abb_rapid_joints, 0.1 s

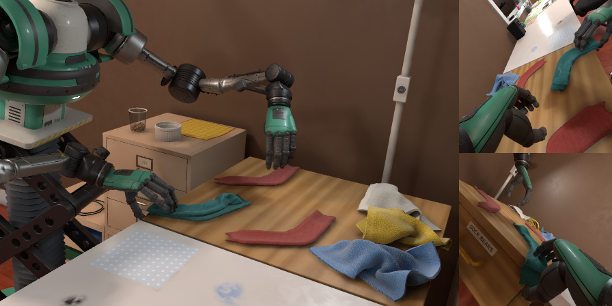R joints 37 57 -92 134 -46 -75 98, 368 -97 174, 53 7 -85, 84 11 53, 65, tips 15 7 124, 21 87 125, 4 87 125, -13 88 122, -28 90 109. L joints 59 28 -37 78 74 -81 -48, 586 112 263, 1 0 -100, -25 97 0, 42, tips 15 -18 124, 21 -75 125, 4 -75 126, -13 -76 122, -27 -78 109. Torso joints 200. Base. Camera 748 -1023 670, -22 92 -33, 97 25 7
T_ROB_R: MoveAbsJ [36.7,56.8,-92.0,133.9,-46.1,-74.7,97.5], vmax, fine, tool0;
T_ROB_R: g_MoveTo 65.2;
T_ROB_R: Set_thumb [14.6,6.8,124.3];
T_ROB_R: Set_index [21.3,87.0,125.3];
T_ROB_R: Set_middle [4.0,87.1,125.2];
T_ROB_R: Set_ring [-12.5,87.9,121.9];
T_ROB_R: Set_little [-28.1,90.0,109.0];
T_ROB_L: MoveAbsJ [58.8,27.5,-37.2,78.0,73.7,-81.0,-47.7], vmax, fine, tool0;
T_ROB_L: g_MoveTo 41.9;
T_ROB_L: Set_thumb [15.2,-18.4,124.3];
T_ROB_L: Set_index [21.1,-75.2,125.4];
T_ROB_L: Set_middle [3.7,-75.4,125.6];
T_ROB_L: Set_ring [-12.8,-75.7,121.7];
T_ROB_L: Set_little [-27.3,-77.6,109.3];
Set_torso [200.2];
Set_base [0.0,0.0,0.0];

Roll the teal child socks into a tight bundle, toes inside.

T_ROB_R: MoveAbsJ [37.6,57.0,-91.0,134.5,-42.1,-74.0,96.1], vmax, fine, tool0;
T_ROB_R: g_MoveTo 68.7;
T_ROB_R: Set_thumb [14.6,5.5,124.3];
T_ROB_R: Set_index [21.3,88.2,125.3];
T_ROB_R: Set_middle [4.1,88.2,125.2];
T_ROB_R: Set_ring [-12.5,89.0,121.9];
T_ROB_R: Set_little [-28.0,91.3,109.1];
T_ROB_L: Set_thumb [15.5,-18.4,124.3];
T_ROB_L: Set_index [21.1,-75.8,125.4];
T_ROB_L: Set_middle [3.8,-75.5,125.5];
T_ROB_L: Set_ring [-12.8,-76.4,121.7];
T_ROB_L: Set_little [-27.3,-78.3,109.3];
